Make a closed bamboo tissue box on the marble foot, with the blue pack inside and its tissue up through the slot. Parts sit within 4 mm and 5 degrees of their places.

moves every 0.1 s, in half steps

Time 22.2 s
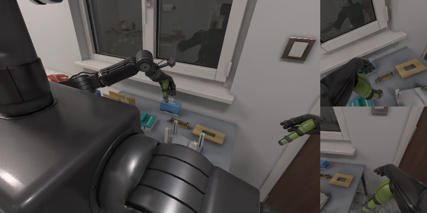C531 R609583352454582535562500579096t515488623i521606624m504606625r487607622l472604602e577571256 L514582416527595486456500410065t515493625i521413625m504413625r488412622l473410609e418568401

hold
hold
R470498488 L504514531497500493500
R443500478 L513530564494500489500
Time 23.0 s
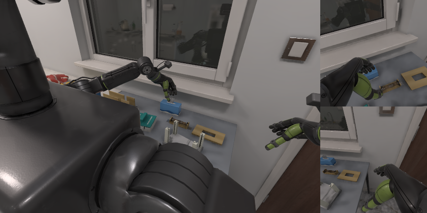C531 R594583346455582536562500579096t515488623i521606624m504606625r487607622l472604602e571578248 L517591434539590480456499410065t515493625i521413625m504413625r488412622l473410609e418573400

L513536566495498485500
L510532559495500487500
R496496499500500500500 L505520536
hold
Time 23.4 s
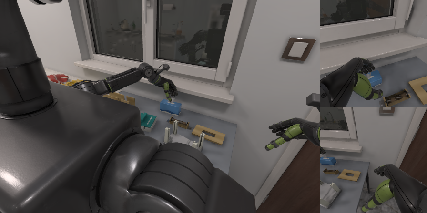C531 R594583346455582535562500579096t515488623i521606624m504606625r487607622l472604602e571578248 L520597446546586477455499410065t515493625i521413625m504413625r488412622l473410609e422574398

hold
hold
L498498502
hold
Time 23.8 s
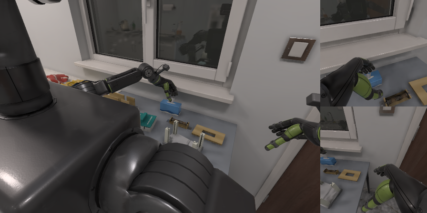C531 R594583346455582535562500579096t515488623i521606624m504606625r487607622l472604602e571578248 L520597446546586477456500410065t515493625i521413625m504413625r488412622l473410609e422575398

L502508509
L511526525500498498500
L517542536
L517554546500498502500m500492500
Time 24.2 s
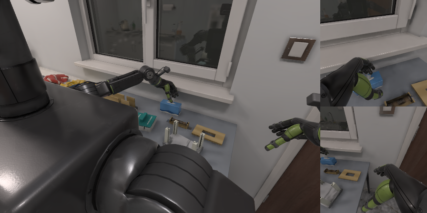C531 R593582345455582536561500579096t515488623i521606624m504606625r487607622l472604602e571578249 L522601449548585479457502410059t515493625i521413625m505426625r488412622l473410609e425575397

L517560548497498504500m499483500
L504508511496502501500t500497500i500503500m499480500r499499499l499501500 B500500500
Li500503500m498472501
Lm498473501
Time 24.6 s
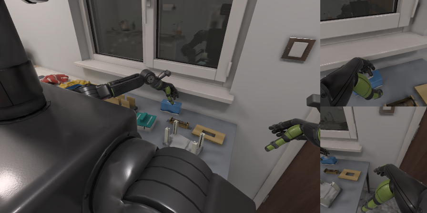C531 R594584346454582535561500579096t515488623i521606624m504606625r487607622l472604602e572578249 L523604449549585482460504408052t515491625i521415625m504433623r487412621l472411609e426577396

Lm499472502r501504500l500502500
Lm499469501
L498494510m499466500r501506500
L498494510m499463499r501507500
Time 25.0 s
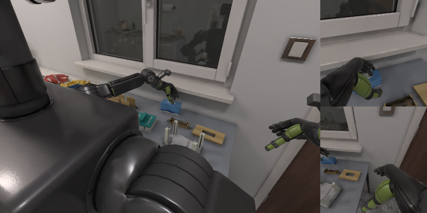C531 R593583346455582535562500579096t515488623i521606624m504606625r487607622l472604602e571578248 L523603449549585480459502409053t515490625i521416625m504430623r487410621l472411609e426577396

L496494507m499460498r501509500l501503501
L496494507r502511500l501504501
L496494507m500461498r502513500l501506501
L496496507r502515500
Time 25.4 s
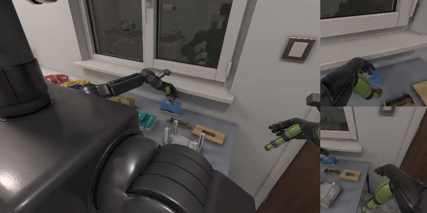C531 R593583346455582535561500579096t515488623i521606624m504606625r487607622l472604602e571578248 L523603448548585479458501409054t515490625i521416625m504426623r487408621l472410608e425577396

L495496505m500461498r501517500l501507502
Lr501518499l501508502
L495496503m500461498r501520499l500509502
Lr502521498
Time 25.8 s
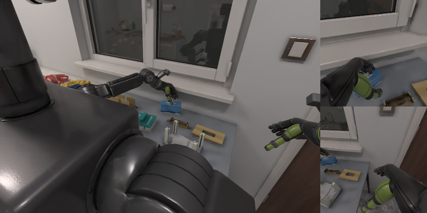C531 R593583346455582535561500579096t515488623i521606624m504606625r487607622l472604602e571578248 L522603447549585479458502409058t515490625i521416625m505419625r486409622l473416610e424577396

Lm499467497r502521498l499501500
Lr503518498l500496499
Lm497482496r501505499
Lm497487496r499490502
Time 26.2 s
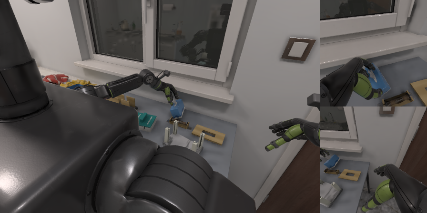C531 R593583345455582536561500579096t515488623i521606624m504606625r487607622l472604602e571578248 L522603446549585480458503409067t515490625i521416625m505401627r489430620l473415609e423578396

Lm497491497r499487502
Lm498495497r499489501
Lm498497497r500494500
Lm498497497r500497500
